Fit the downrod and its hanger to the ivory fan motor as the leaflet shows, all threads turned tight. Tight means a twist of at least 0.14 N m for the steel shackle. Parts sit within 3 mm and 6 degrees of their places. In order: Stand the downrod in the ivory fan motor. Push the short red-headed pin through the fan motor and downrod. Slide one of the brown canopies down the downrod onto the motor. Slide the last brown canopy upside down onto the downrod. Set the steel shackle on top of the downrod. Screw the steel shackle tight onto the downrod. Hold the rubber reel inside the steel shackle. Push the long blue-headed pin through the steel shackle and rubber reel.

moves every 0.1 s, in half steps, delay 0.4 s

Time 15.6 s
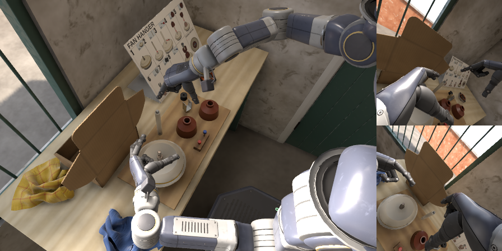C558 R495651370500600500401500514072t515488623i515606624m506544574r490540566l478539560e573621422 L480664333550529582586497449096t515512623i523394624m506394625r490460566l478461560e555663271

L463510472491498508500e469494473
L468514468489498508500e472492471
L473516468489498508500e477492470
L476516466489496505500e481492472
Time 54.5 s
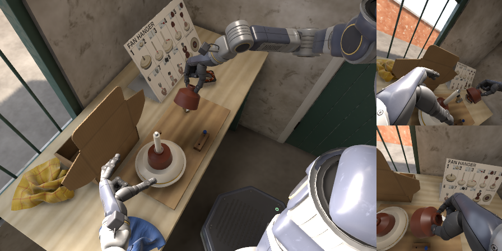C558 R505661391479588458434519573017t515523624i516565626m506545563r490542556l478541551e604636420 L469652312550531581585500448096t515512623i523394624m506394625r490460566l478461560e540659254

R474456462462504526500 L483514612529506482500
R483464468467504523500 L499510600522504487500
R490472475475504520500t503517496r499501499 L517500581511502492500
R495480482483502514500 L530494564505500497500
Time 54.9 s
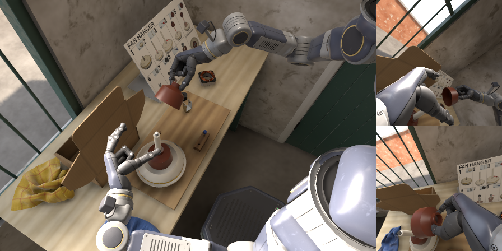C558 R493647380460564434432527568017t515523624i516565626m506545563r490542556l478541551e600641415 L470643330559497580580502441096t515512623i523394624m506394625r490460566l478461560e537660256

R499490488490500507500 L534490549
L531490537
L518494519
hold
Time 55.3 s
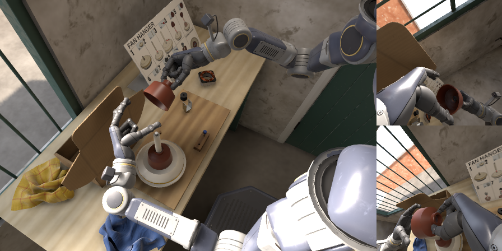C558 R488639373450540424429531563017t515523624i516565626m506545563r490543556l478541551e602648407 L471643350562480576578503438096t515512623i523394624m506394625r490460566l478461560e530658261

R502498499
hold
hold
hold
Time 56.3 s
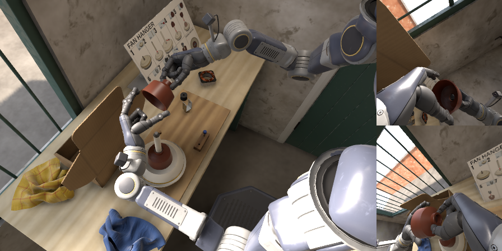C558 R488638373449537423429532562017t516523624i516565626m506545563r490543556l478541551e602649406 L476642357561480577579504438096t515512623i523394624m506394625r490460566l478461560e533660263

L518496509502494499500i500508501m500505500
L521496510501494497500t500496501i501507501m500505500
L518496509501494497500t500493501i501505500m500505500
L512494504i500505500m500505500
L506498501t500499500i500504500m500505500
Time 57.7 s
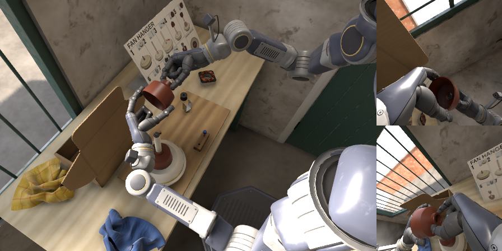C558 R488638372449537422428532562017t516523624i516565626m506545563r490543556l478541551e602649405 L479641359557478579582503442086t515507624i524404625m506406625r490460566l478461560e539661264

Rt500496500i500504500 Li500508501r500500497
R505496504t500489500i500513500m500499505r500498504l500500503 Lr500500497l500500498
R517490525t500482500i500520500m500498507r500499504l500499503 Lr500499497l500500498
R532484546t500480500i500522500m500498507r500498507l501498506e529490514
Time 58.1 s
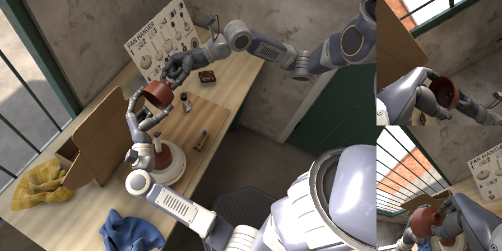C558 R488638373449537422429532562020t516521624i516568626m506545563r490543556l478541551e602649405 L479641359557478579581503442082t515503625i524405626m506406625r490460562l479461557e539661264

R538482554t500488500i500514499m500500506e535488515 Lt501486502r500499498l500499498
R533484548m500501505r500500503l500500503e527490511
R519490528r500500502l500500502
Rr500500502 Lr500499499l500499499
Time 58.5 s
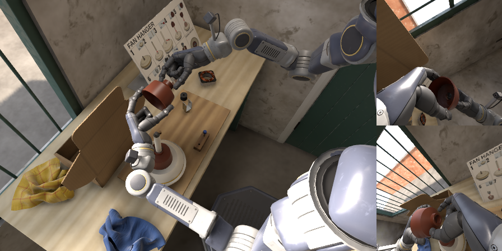C558 R490637376449537423429532562042t515507625i515584626m506543568r490542559l478541554e605649407 L479641359557478579581503442083t514504625i524406626m506406625r490460559l479461554e539661264

L501498497
Rr500500502l501500501
Lt502486502r499499499l500499499
hold
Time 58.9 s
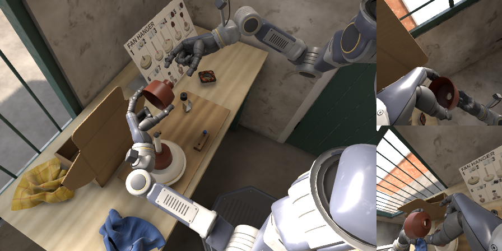C558 R496634385449537423429532562055t515499625i515594625m506543574r490541564l478540558e609647408 L480641360557478579581503442083t514504625i524406626m506406625r490459558l478460552e539661264

Ri500501500m500500501
Rt500498500i502504501m499501512
Rt500494499i505507500m498514534
Rt500491499i507509499m499537546
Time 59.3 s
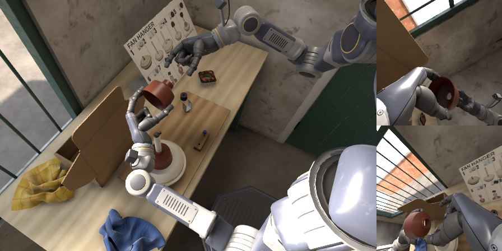C558 R496634385449537423429532562055t515499625i515594625m506544574r490541566l479539559e609647408 L479641359557478579581503442083t515504625i524406626m506406625r490458557l478459551e539661264

Rt500491498i506507498m501557536
Rt500495499i504504499m502548516
Rm501527502
Rm500510499
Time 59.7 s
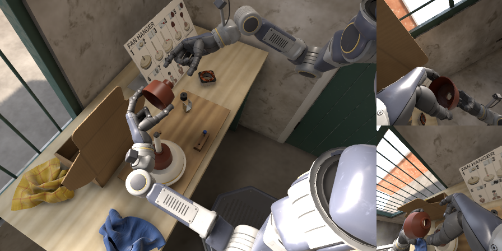C558 R496634385449537423429532562065t515495624i519600626m505549599r490541566l479539559e609647408 L480641360557478579581503442083t515504625i524406626m506406625r490458556l478458551e539661264

hold
R504504502504496502500t500513501i500488501m500490500 L503498498496500505500
R504512509511488502500t500517501i500484501m500487500 L504494495488500511500t500486502i499508501r500499500
R506520515519480504500i500487500m500488500 L505490494481502518500
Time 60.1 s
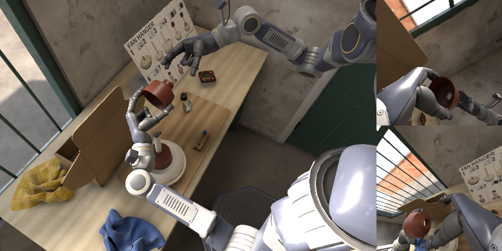C558 R496634385449537423429532562096t515488623i524606624m506603626r490541566l479539559e609647408 L480641360557478579581503442083t515504625i524406626m506406625r490458556l478458551e539661264

R505526521526472506500t500512500i500488500m500488500 L507490493474502523500e479494483
R507534524532466507500i500494500m500489500 L506490491471502525500
R509538528535464508500i500494500m500495500 L506488491472504527500
R509538528536462507500i500499500 L507488493472504527500
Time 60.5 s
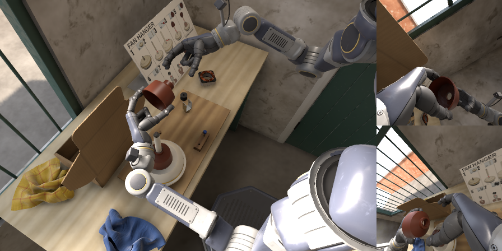C558 R496636386452540422426529560082t515499624i524594625m506597625r490541566l479539559e610647408 L480641359558484580581503442083t515504625i524406626m506406625r490457556l478458551e538661264

R509538528539460507500t500506500i500497500m500499500r500500499 L508490494469504526500
R509540528539460507500t500501500i500499500m500498500r500499500 L508488494469504526500
R508542526537460508500t500505500i500496500m500497500r500500499e486476522 L510488493472504527500
R510544525537460508500t500498500i500501500m500499500r500499500e485478520 L510490493472502527500
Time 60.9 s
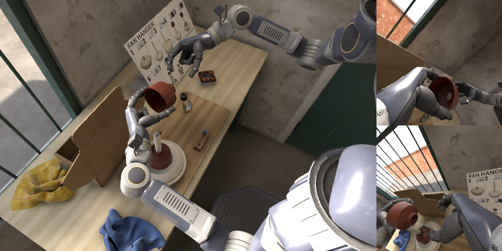C558 R498644391469556423412513545059t515510624i524584625m506584625r490541566l479539559e610643413 L481640358560511579579506439083t515504625i524406626m506406625r490457556l478458551e534659261

R510546525537460508500i500501500r501500500e484484516 L510490493471504525500
R509552523537460508500r500500501e482490510 L508488494471504525500
R506562520538462510500e483492507 L509490496472504527500
R507570517540462509500 L511490495472504527500
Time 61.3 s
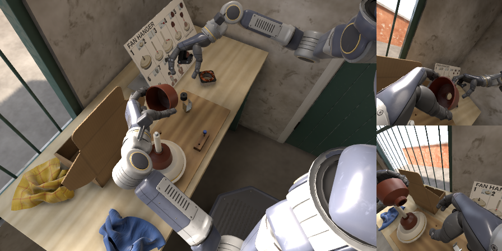C558 R500653398487575435402499518054t515513624i524581625m506583625r490540566l479539559e607638418 L482639357557540572576507436083t515504625i524406626m506406625r490457556l478458551e527656257

R506576515539460507500 L511490495469502526500
R506580513537460508500 L510492493469502526500e446460496
R507580514537462508500 L506496491472504527500e447458498
R507580514535464508500 L501498487472504527500e452460501
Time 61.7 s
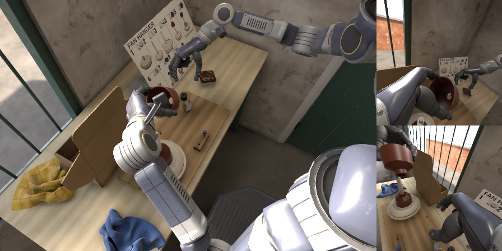C558 R502666404498590456401491487056t515512624i524582625m506583625r490540566l479539559e604636420 L484638355548566559573507432083t515504625i524406626m506406625r490457556l478458551e517651255

R505582511528470505500 L499500484471504525500t500487501m501508500
R505574507519480504500 L494502480471504525500
R504560502511490502500 L492504479469504526500
R502540499 L492504479471504525500
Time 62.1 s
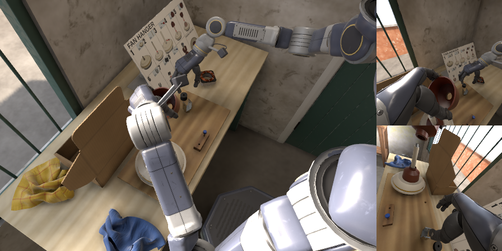C558 R504686410502599487412495453056t515512624i524582625m506583625r490540567l479539559e600637419 L485638353531587538570506429083t515504625i524406626m506406625r490457556l478458551e504641254

R502516499501500502500 L495504479473504524500
L496508483478502520500
L496512488484502516500
L500512493491502508500
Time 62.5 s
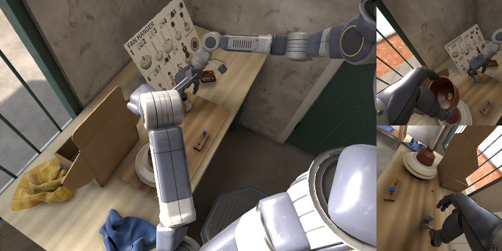C558 R504701412501600499419500441056t515512624i524582625m506583625r490540567l479539559e598639417 L482639349516597519568503426082t515504625i524406626m506407625r490457556l478458551e497635255

L501506494497500502500
hold
L502498499
hold
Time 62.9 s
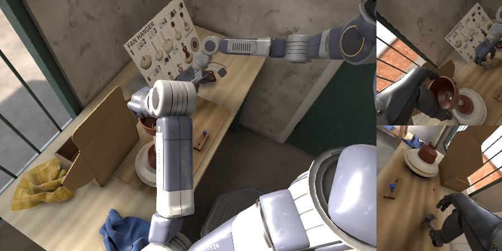C558 R504703412500600500419500441056t515512624i524582625m506583625r490540567l479539559e598640416 L480642344500600501566501424082t515504625i524406626m506407626r490457556l478458551e493630256

R502508499t500505500i500495500m500495500e495496503 L502502499t500482502i499509501m500509500
R502524499 L499512498t500481502i499510501m500510500
R502532499t500505500i500495500m500495500 L499518498501498502500
R501534497t500504500i500495500m500495500 L501518497m500511499e509508492
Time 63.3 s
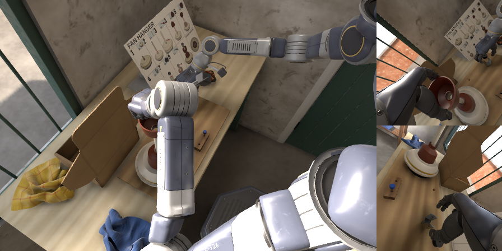C558 R504703412500600500419500441056t515512624i524582625m506583625r490540567l479539559e598640416 L480642344500600500566500425082t515503625i524406626m506407626r490457556l478458551e493630256

R501532497t500504500i500495500m500495500 L501518497e508506490
R502530499t500504500i500495500m500495500 L501522497
R502522499t500504500i500495500m500495500 L503532498
Rt500504500i500495500m500495500 L502542499
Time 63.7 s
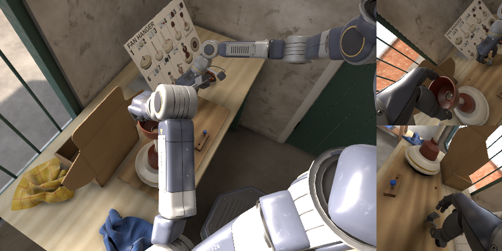C558 R504709412500600499419500441044t515517624i524576625m506576625r490540567l479539559e597641415 L480646344500600501566501425082t515503625i524406626m506407626r490457556l478458551e495632255

R502500499t500504500i500495500m500495500 L502554499
Rt499504500i500495500m500495500 L503562498
Rt499500500i500498500m500495500 L503562498e531526486
Rt500505499i499498499m500498499r500500499 L502558499e527520486
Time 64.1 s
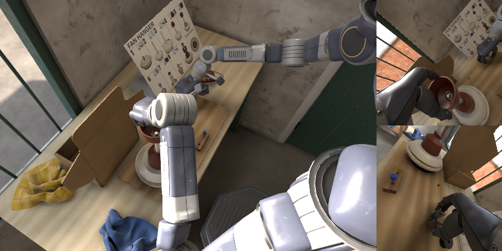C558 R504714412500600499419500441034t515521624i524570625m506571625r490540567l479539559e595642413 L480651344500600501566501425082t515503625i524406626m506407626r490457556l478458551e497635254

Rt501513497i499495499m500496498r500500497l500500498 L502548499
Rt502521495i499492498m500493497 L502534499
Rt502521495i499491498m500492497r500500497l501500497 L503520498
Rt502521494i499489497m500490496r500500497
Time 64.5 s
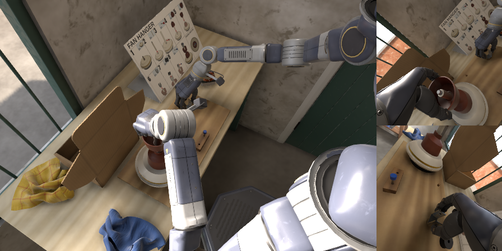C558 R504714412500600500419500441030t515522625i524567626m506566626r490540567l479539559e595642413 L480665344500600501566501425082t515503625i524406626m506407626r490457556l478458551e504641251

Rr500500497l501501498 L502500499t501481501m500510499
Rr500500497l500500498
Rr500500497l500500498
R502486499502498499500 Lt501491502i500505501m500505500
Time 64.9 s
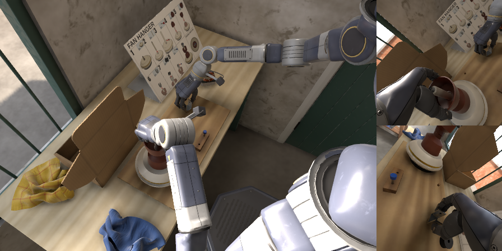C558 R504714412500600500419500441027t515525624i524567625m506567625r490540563l479539557e595642413 L480672344500600501566501425082t515503625i524406626m506407626r490457556l478458551e509644249

R502462499r500501497l500501498 Lt500501500i500501500m500500501
R499436496501496502500 Lt500502500i500499500m500498500
R499414488498494501500e507474527 Lt500502500i500497500m500497500
R492402471500490500500r500501499l500501498e497468531 L503486498t500502500i500496500m500496499
R483400448500486500500e484468526 L502464499t500505499i500493499m500490500r500501502l500501501
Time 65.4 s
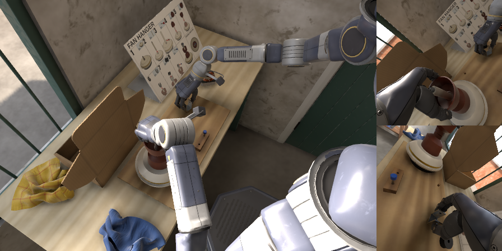C558 R504713412500600500419500441027t515525624i524567625m506567625r490540559l479540554e595642413 L480672344500600501566501425082t515503625i524406626m506407626r490457556l478458551e509644249

R476404431500486500500e469470522 L501442494503500498500t500505499i500492499m500490500r500500504l501502505
R474406423500486500500r499501499e459468519 L500424486505498497500t500504499r500501504l500501503
R473408419500484500500e450466515 L499420464512494489500l501501505
R475410418499484498500e442462511 L502428436525490480500r500503504l501501504
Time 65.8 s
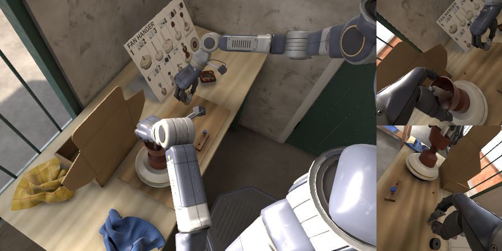C558 R503696409500600500422500437027t515525624i524567625m506567625r490541557l478541552e597637419 L480671344500600501566501425089t515507624i524402626m506403626r490457556l478458551e508644250

R475410418499484498500e437460507 L498444416534486472500r500502504
R475410418498484501500e433456502 L492462415537484469500r500501504l500501502
R473412419498484501500e429454496 L480482429537484469500l500500502
R473414419500484500500e424452489 L465500449537484469500r500500502
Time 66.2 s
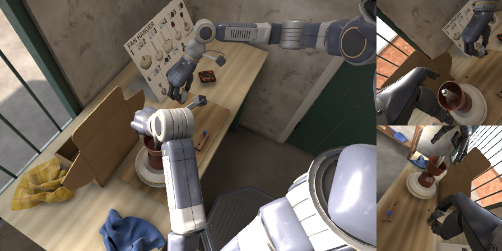C558 R497676393500600501430500429027t515525624i524567625m506567625r490542556l478542551e590630423 L480656341503600506568502427096t515512623i524395624m506394626r490458560l478460555e504640248

R469428414500484500500e422456479 L449514465537484469500
R464450403498484501500e420464465 L443522474537484469500
R466470399500486500500e426474456 L446524479535486473500
R470486408500488500500e436482454 L455522480530488477500
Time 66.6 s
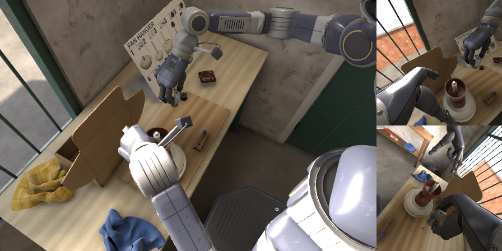C558 R491656375500600500439500421027t515525624i524567625m506567625r490542556l478542551e575621424 L478647325522592534577505436096t515512623i524395624m506394626r490460565l478461559e522647237

R479502432498492501500e457492462 L464516483523490481500
R489518459499496503500 L473512489519492485500
R497520482 L485508496510494490500
R502510496
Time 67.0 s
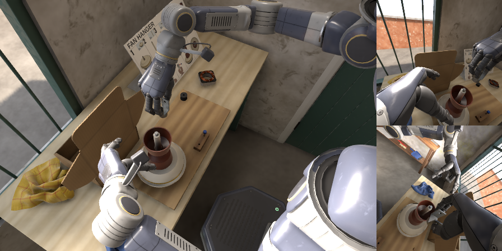C558 R483644354501600500449501414027t515525624i524567625m506567625r490542556l478542551e558612417 L467650320536571560584503446096t515512623i524395624m506394626r490460566l478461560e530652239

L501498502500498500500
L503498501
hold
Rt503520494r500501500
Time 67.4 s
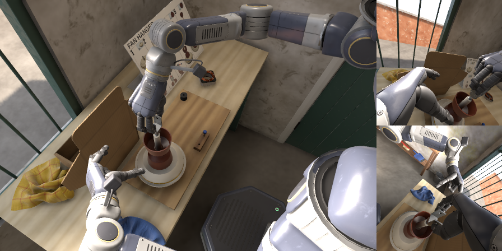C558 R480647343500600500453500412027t515525624i524567625m506567625r490542556l478542551e552612411 L460653317539557572588500452096t515512623i524395624m506394626r490460566l478461560e530653241

hold
R504498502 L504498502
L505498504
R504498502500498500500
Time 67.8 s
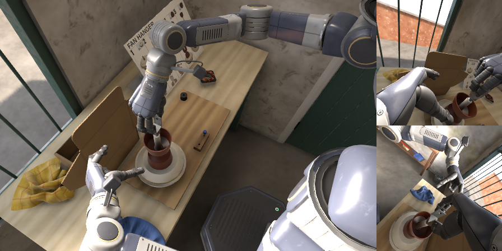C558 R480647344500600500453500412027t515525624i524567625m506567625r490542556l478542551e552612411 L460653317539557572588500453096t515512623i524395624m506394626r490460566l478461560e531653241

hold
R503498501500500500500
hold
R501504502497500499500
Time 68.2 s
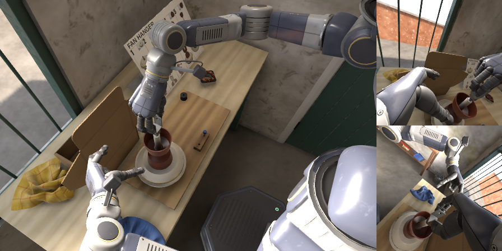C558 R480647344500600500453500412027t516525624i524567625m506567625r490543556l478542551e552612411 L460653317539557572588500453096t515512623i524395624m506394626r490460566l478461560e531653241

R501508502496498498500
R501508502
R503508501
R504506499
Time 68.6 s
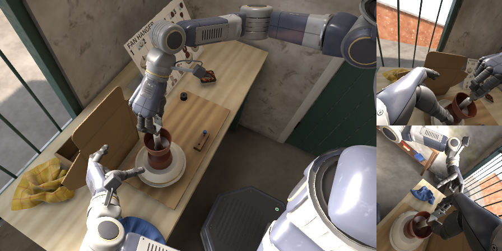C558 R480648344500600499453500412027t516525624i524567625m506567625r490543556l478542551e552613410 L460653317539557572588500453096t515512623i524395624m506394626r490460566l478461560e531653241

R503506501
R503506501
R503506501
hold
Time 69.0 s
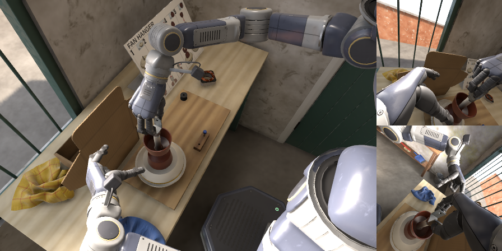C558 R479650344501600498454499411027t516525624i524567625m506567625r490543556l478542551e552614410 L460653317539557572588500453096t515512623i524395624m506394626r490460566l478461560e531653241

hold
R503500501500514500500t501520495
R503500501500530500500
R506500501500546500500
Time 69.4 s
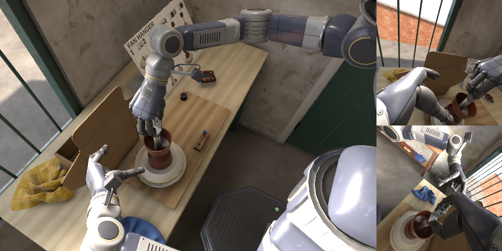C558 R479651344501600498454499411027t516525624i524567625m506567625r490543556l478542551e552615410 L460653317539557572588500453096t515512623i524395624m506394626r490460566l478461560e531653241

R504500502500558500500e517498517
R504500502498562501500
R503500501498562501500
R503500501500564500500
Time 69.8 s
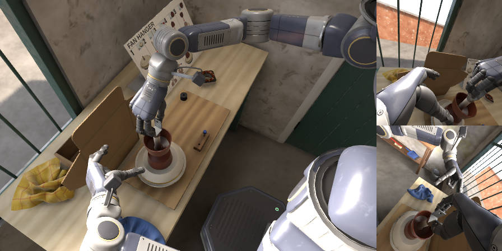C558 R479651344501600498441499419027t515525624i524566625m507567625r490543556l478542551e554615411 L460653317539557572588500453096t515512623i524395624m506394626r490460566l478461560e531653241

R503500501500564500500
R503500501500564500500e480500482
R504500499500562500500
R503500501500552500500
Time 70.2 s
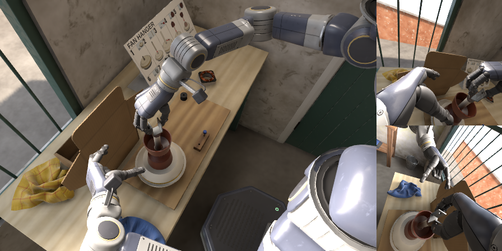C558 R479651344500600498411499455027t515525624i524566625m507567625r490543556l478542551e556615413 L460653318539557572588500453096t515512623i524395624m506394626r490460566l478461560e531653241

R503500501500538500500
R503500501500520500500
hold
hold
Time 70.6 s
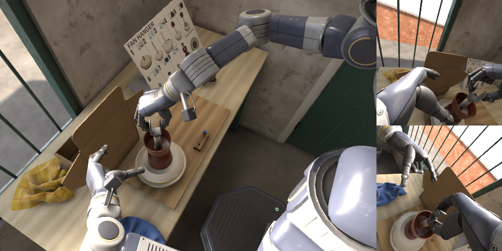C558 R480651344499600498400499500027t515525624i524566625m507567625r490543556l478542551e553616409 L460653317539557572588500453096t515512623i524395624m506394626r490460566l478461560e530653241

R502498499502500499500t502515496i499492498m499493498 L503498501
R502498499503500498500t501505499i500497499m500497499
R503498498t500499500i500501500m500501500
R502498499502498499500t500498500i500502500m500502500
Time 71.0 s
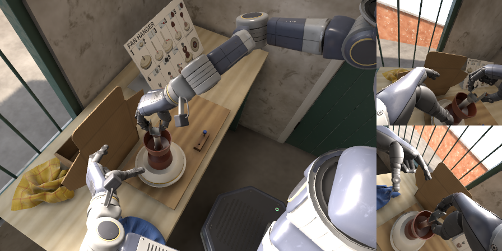C558 R480651344499600498401499512027t515525624i524566625m507567625r490543556l478542551e550617406 L460653317539557572588500453096t515512623i524395624m506394626r490460566l478461560e530653241

R503498501501490497500t500497500i500504500m500504500
R503498501499480496500t500496500i500504500m500504500e506492513
R501498502498462494500t500491500i500511500m500510500r500499502l500499504
R501498502500440490500t500493500r500498506l500499503
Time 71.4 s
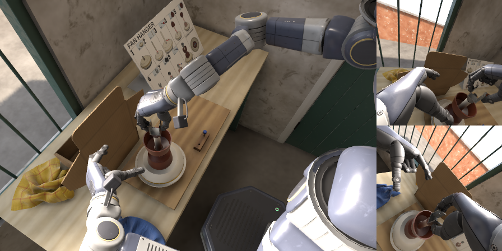C558 R480651344500600500401500512030t515523625i524567625m506568625r490543556l478542551e549616406 L460653317539557572588500453096t515512623i524395624m506394626r490460566l478461560e530653241

R503498501504426488500t500496500r500499504l501498506
R502500499505418487500i499502500l500500503
R501500497506414488500r500500502l500500503e485480493
R504498495508414490500l500500502
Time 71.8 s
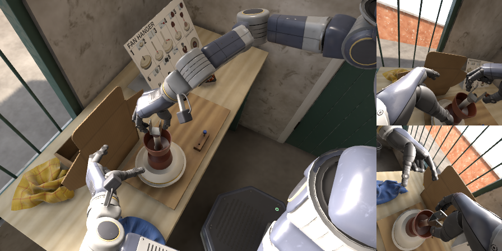C558 R479651344505600500401505490044t515516625i524576626m506576625r490542558l478541553e550614408 L460653317539557572588500453096t515512623i524395624m506394626r490460566l478461560e530653241

R507498495510414490500r500500502
R505498497511414492500r500500502
R506500498514414495500r500500502l501500501e464474459
R508500497515414497500r500500502
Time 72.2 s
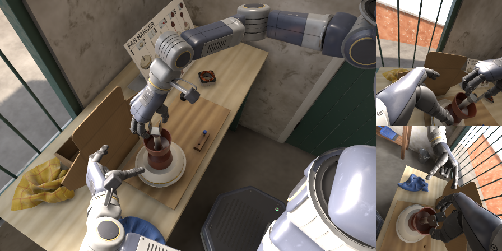C558 R480651344512599512432517429050t515514625i523580625m506579625r490541562l478540557e548610407 L460653317539557572588500453096t515512623i524395624m506394626r490460566l478461560e531653241

R509500499516414499500
R510500500514414503500r500499501l500499501
R508498502508414502500r500499501e482478467
R508498504503414501500
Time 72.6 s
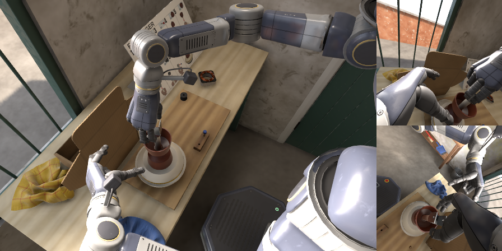C558 R480651343503596527489528405050t515514625i523580625m506579625r490541565l479540559e540605398 L460653317539557572588500453096t515512623i524395624m506394626r490460566l478461560e531653241

R506498505501414502500
R507500507501414502500
R507500507500414500500e490484478
R506500505500416500500e489480481
